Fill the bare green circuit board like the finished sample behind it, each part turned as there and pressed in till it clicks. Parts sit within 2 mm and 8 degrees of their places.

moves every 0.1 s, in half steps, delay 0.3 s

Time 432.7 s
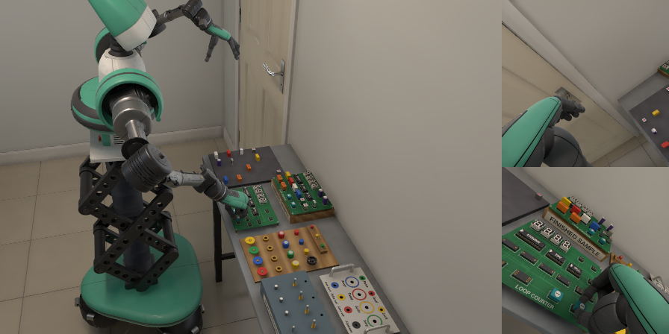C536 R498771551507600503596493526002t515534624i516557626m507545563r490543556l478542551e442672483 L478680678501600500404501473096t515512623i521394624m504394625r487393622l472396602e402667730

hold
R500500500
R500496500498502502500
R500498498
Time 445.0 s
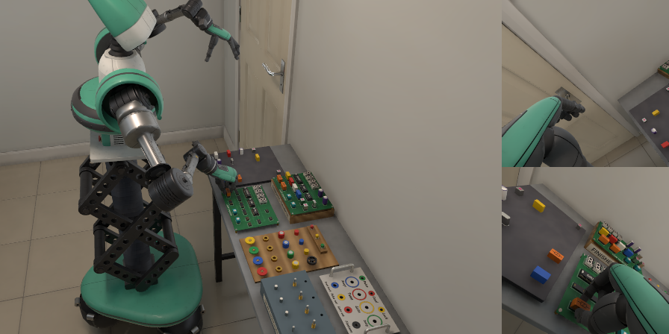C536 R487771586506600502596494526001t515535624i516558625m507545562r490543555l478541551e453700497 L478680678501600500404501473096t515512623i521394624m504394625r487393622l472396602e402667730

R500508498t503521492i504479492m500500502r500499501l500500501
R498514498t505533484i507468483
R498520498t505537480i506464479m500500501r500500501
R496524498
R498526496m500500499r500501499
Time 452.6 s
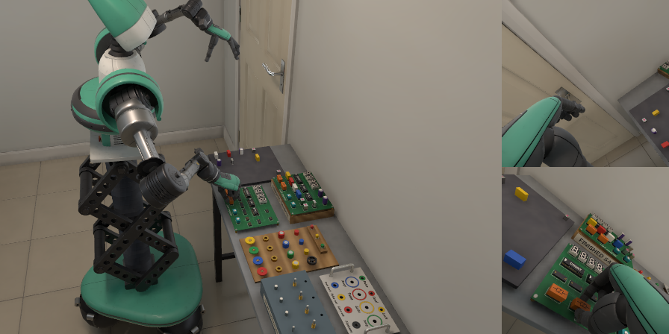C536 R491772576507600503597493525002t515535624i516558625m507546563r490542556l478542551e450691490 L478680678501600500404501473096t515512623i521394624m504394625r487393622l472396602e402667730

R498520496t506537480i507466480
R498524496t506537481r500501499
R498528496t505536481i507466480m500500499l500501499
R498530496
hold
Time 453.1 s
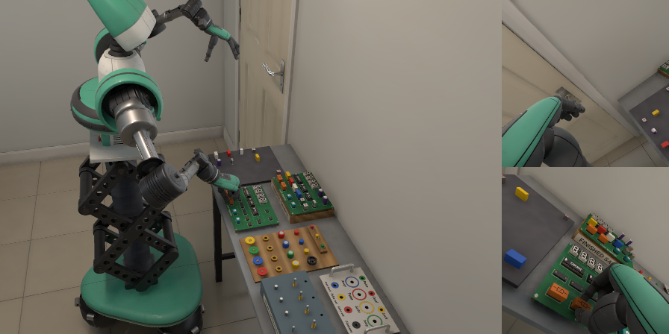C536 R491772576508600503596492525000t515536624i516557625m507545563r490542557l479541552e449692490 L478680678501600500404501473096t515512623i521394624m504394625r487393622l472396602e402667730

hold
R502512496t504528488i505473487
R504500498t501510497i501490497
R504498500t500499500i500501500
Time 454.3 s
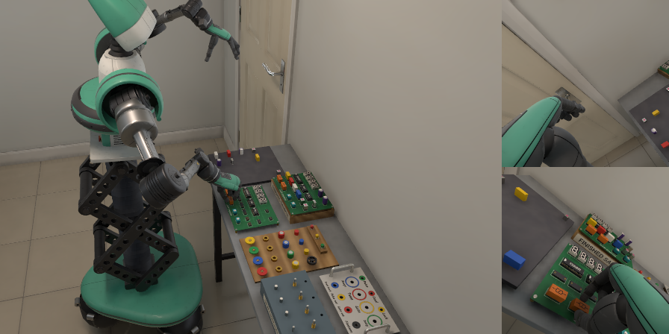C536 R491771576507600503597493525006t515532623i516561625m507545563r490543556l478542551e450691490 L478680678501600500404501473096t515512623i521394624m504394625r487393622l472396602e402667730

R521480586t500497501i499503500m500499507r500497505l501498506e543554561
R523486596m500500504r500498506l500499504e549560577
R524492604i500501500m500500503r500500504e547562589
R524498606m500501504r500501504l500500502e543560597
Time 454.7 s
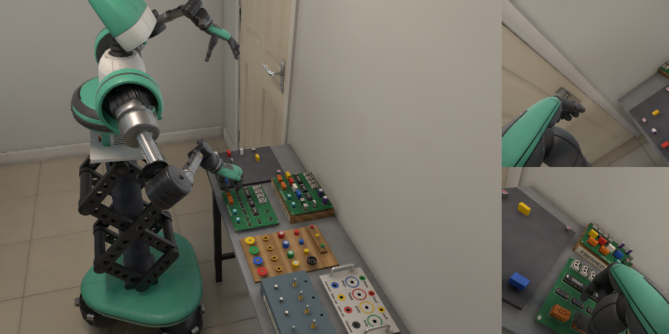C536 R493766584507600503597493525009t515529623i515564625m507544564r490542558l478541552e453696495 L478680678501600500404501473096t515512623i521394624m504394625r487393622l472396602e402667730

R526498608r500500502e538550601
R524500606m499501504r500500502e534542603
R524500606l500500501e528532604
R524500606500498498500m500500502r500500501e524524604
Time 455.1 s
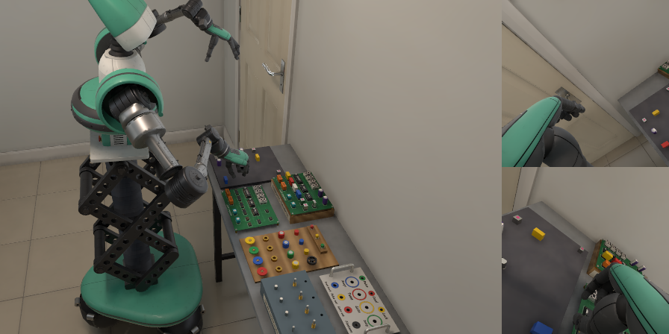C536 R498764605506600503596493525012t515528624i515566625m507543570r490541564l478540557e463709512 L478680678501600500404501473096t515512623i521394624m504394625r487393622l472396602e402667730

R526500606e520514606
R524502606m500500501l501500501e516508606
R526500606l501499501
R525504598
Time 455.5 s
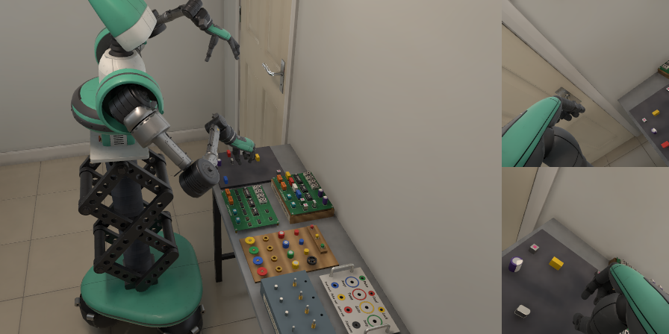C536 R503764627506600502596493526012t515528624i515566625m506544573r490541565l478540558e469715533 L478680678501600500404501473096t515512623i521394624m504394625r487393622l472396602e402667730

R523508588502500500500
R519512572
R513516554
R510516532
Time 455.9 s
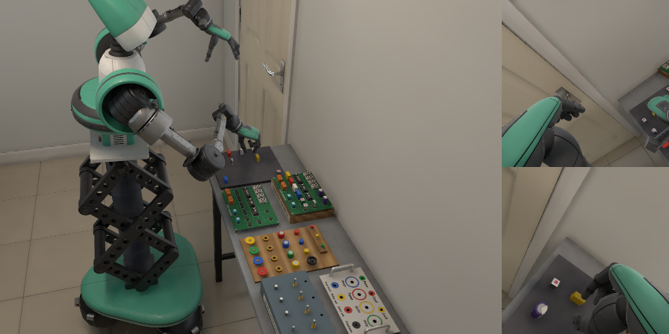C536 R509765648506600502596493526012t515528624i515566625m506543574r490541566l479539559e471716555 L478680678501600500404501473096t515512623i521394624m504394625r487393622l472396602e402667730

R506514516
R502508506
R500502502500500500500
R500500500
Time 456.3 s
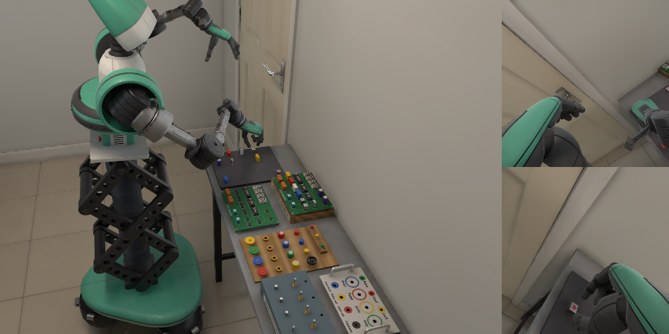C536 R511768660506600502596494526012t515528624i515566625m506543574r490541566l479539559e470715567 L478680678501600500404501473096t515512623i521394624m504394625r487393622l472396602e402667730

hold
hold
R500508496500498500500
R500514494500496500500
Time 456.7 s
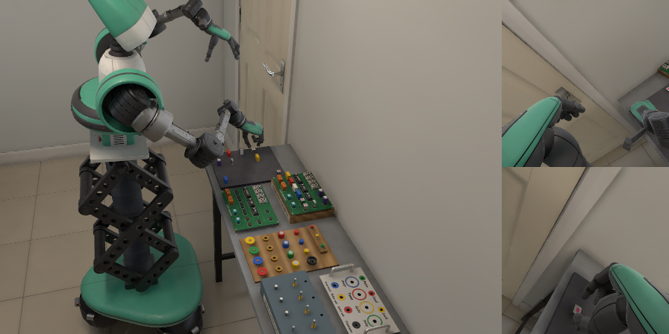C536 R512769661506600502596493526012t515528624i515566625m506543574r490541566l479539559e470715569 L478680678501600500404501473096t515512623i521394624m504394625r487393622l472396602e402667730

R500520496
R500518498t500502500i499498500
R498516500t500504500i500496500
R500510500t500504500i500496500
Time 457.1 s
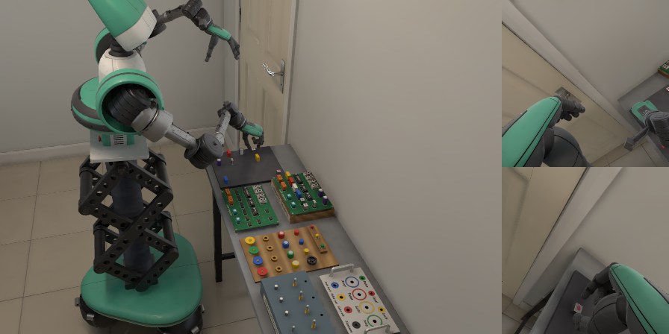C536 R512770660506600502596493528012t515528624i515566625m506543574r490541566l479539559e469716568 L478680678501600500404501473096t515512623i521394624m504394625r487393622l472396602e402667730

R500506500t500504500i500495500
Rt500504500i500495500
Rt500504500
Rt500499500i501495500
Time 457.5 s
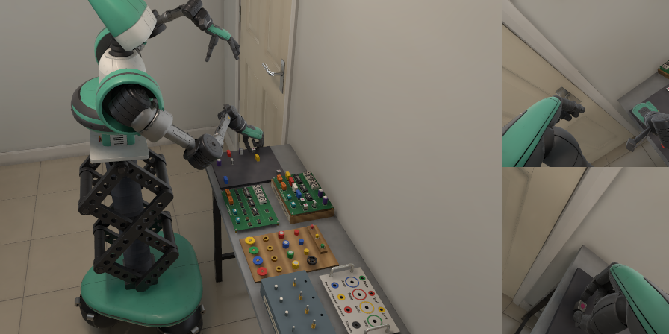C536 R512773660506600502596493528007t515531624i515563625m506543574r490541566l479539559e469717568 L478680678501600500404501473096t515512623i521394624m504394625r487393622l472396602e402667730

Rt500502499i500497499
Rt501507498i501493498m500500498r500500499l500500499
Rt501513496i501491496m500500497r500500497l500500497
R500494500l501500497e506494498
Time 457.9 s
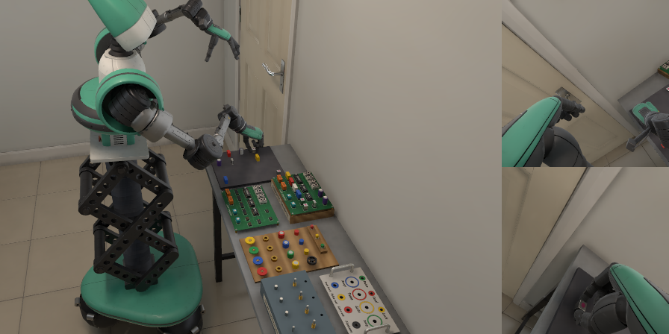C536 R512774660506600503596493528004t515532625i516559626m506544574r490541566l479539559e468717568 L478680678501600500404501473096t515512623i521394624m504394625r487393622l472396602e402667730

R500486500t501512497i502490497m500500497r500500497e508492496
R500476494m500500497r500500497l501501498
R498468484i502489497m500500497l500500498
R499466466m500500497r500500497l500500498
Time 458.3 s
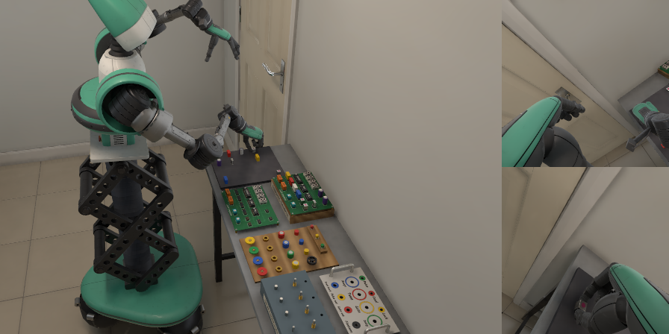C536 R512773660506600503596493528002t515534624i516558625m506544572r490540563l479539557e469716568 L478680678501600500404501473096t515512623i521394624m504394625r487393622l472396602e402667730

R497468446i501489496m500500497r500500497l500500498
R497474422
R495480402m500500497r500501497l500501498e507498402
R496490390e502492392
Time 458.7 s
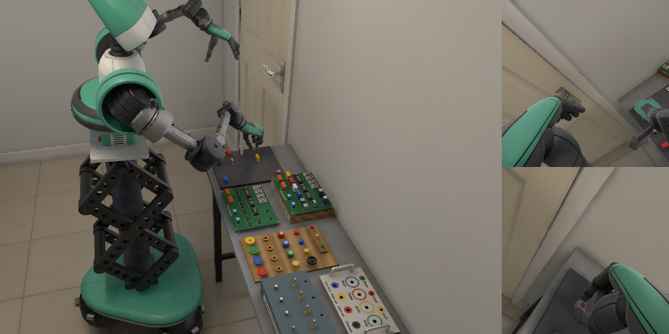C536 R512767656506600503596493528002t515534624i516558626m506544568r491540560l479539554e471716564 L478680678501600500404501473096t515512623i521394624m504394625r487393622l472396602e402667730

R496496386e494488390
R494500388t502511496m500501498r499501499l500501499e486486392
R494502388e482480394
R496500388500502500500e476472396
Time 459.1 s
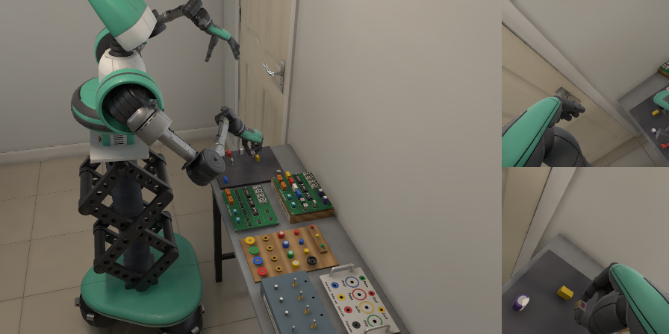C536 R511763636507600503596493528002t515534624i516558625m506544565r491541557l479540552e472715545 L478680678501600500404501473096t515512623i521394624m504394625r487393622l472396602e402667730

R496500388m500500499r500501499l500501499e472464398
R494500388e467456401
R494502388
R496500388
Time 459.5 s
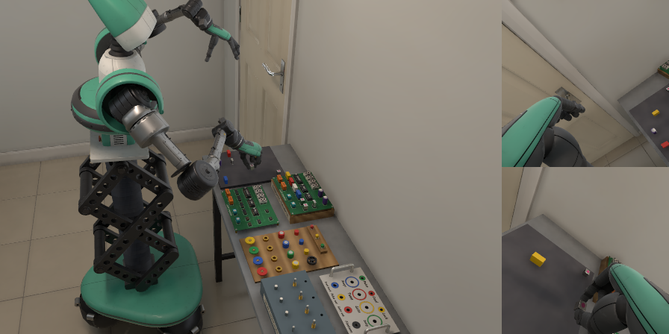C536 R510763613507600503596493527003t515534624i516558625m506545563r490542557l478541551e468711523 L478680678501600500404501473096t515512623i521394624m504394625r487393622l472396602e402667730

R496502388498502502500
R496504388
R496508388
R496510392
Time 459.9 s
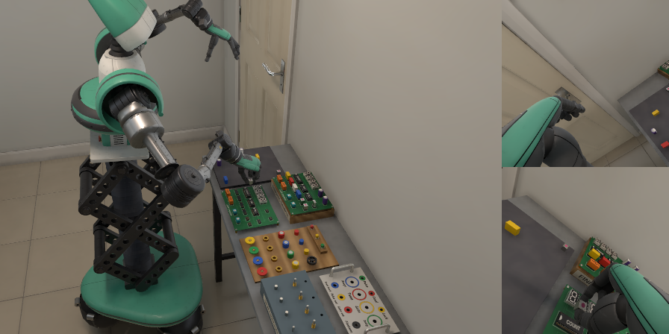C536 R508764590507600503596493527002t515534624i516558625m506545563r490542556l478542551e460701503 L478680678501600500404501473096t515512623i521394624m504394625r487393622l472396602e402667730

R496512400
R495516414500502500500
R497518432
R499520454
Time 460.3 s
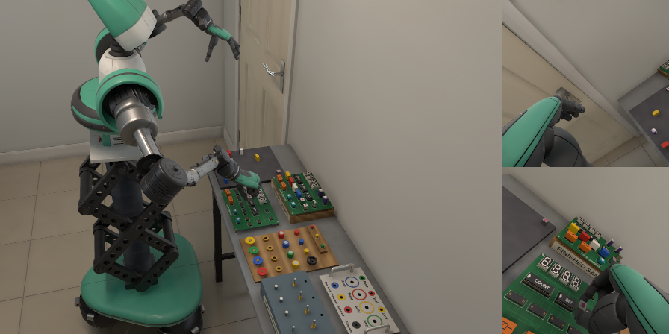C536 R507765568506600502596494527002t515534624i516558625m506545563r490542556l478542551e451687489 L478680678501600500404501473096t515512623i521394624m504394625r487393622l472396602e402667730

R500518472
R498512488
hold
R500500500
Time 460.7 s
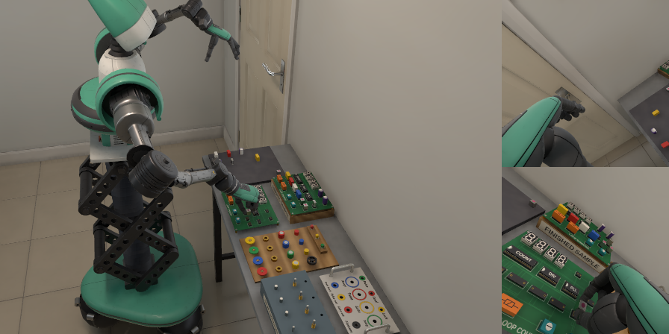C536 R507769556506600502596494526002t515534624i516558625m506545563r490542556l478542551e446677485 L478680678501600500404501473096t515512623i521394624m504394625r487393622l472396602e402667730

R500500500
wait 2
R498502498502494498500
R498504496502490498500
R498506494
R500506498
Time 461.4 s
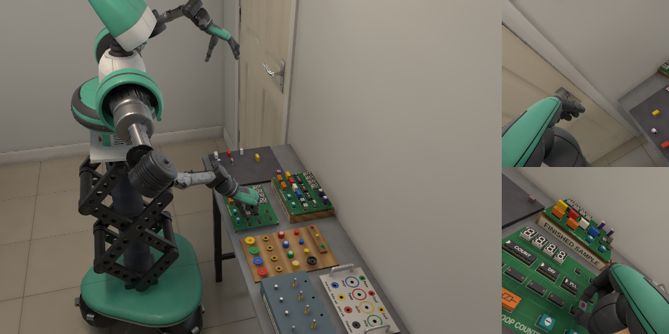C536 R507770555506600502596494526002t515534624i516558625m506545563r490542556l478542551e445677485 L478680678501600500404501473096t515512623i521394624m504394625r487393622l472396602e402667730

R500506500
R500506500
hold
hold
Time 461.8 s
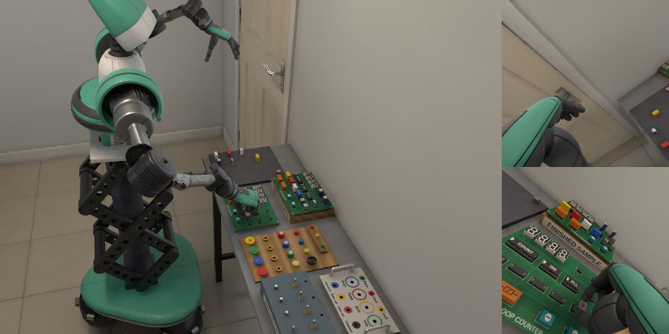C536 R507771554507600503595493530002t515534624i516557625m506545563r490542556l478542551e445677484 L478680678501600500404501473096t515512623i521394624m504394625r487393622l472396602e402667730

R500502500500500498500
R498498500
R498500498
R500502498
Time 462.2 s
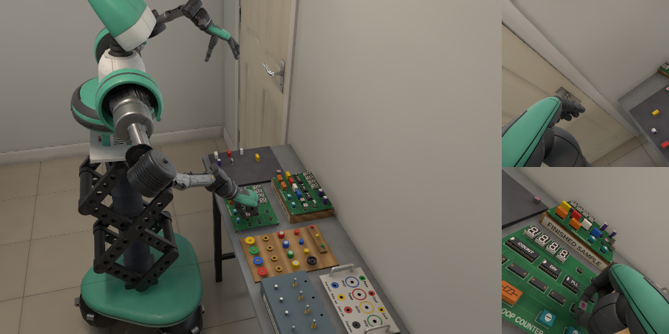C536 R507771554507600503595492530003t515534624i516557625m506545563r490542556l478542551e445677484 L478680678501600500404501473096t515512623i521394624m504394625r487393622l472396602e402667730

R502502500
hold
R502500502
R500500504
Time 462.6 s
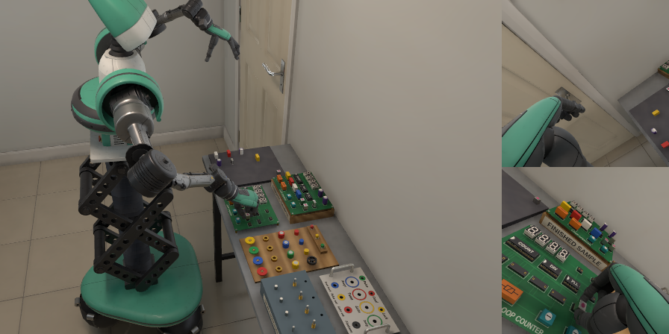C536 R506772554508600503595492530003t516533624i516557625m506545563r490542556l478542551e445677484 L478680678501600500404501473096t515512623i521394624m504394625r487393622l472396602e402667730

hold
R498498502
R498500498
hold
